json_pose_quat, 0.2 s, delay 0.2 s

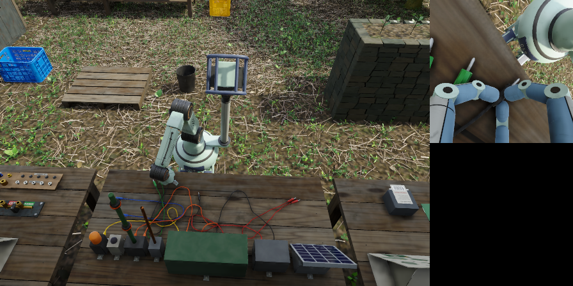R 313 -102 6, -49 5 -87, -33 91 24, 12, tips 0 -12 129, 12 7 130, -14 10 131. Base. Camera 1263 189 1359, -67 -2 -74, -3 100 0
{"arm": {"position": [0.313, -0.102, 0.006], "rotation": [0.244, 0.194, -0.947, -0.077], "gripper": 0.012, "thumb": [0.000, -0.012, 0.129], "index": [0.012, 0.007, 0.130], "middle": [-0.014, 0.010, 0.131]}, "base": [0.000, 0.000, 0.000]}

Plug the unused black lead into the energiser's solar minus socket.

{"arm": {"position": [0.313, -0.103, -0.003], "rotation": [0.247, 0.195, -0.946, -0.085], "gripper": 0.000, "index": [0.007, 0.004, 0.128], "middle": [-0.007, 0.004, 0.127]}}
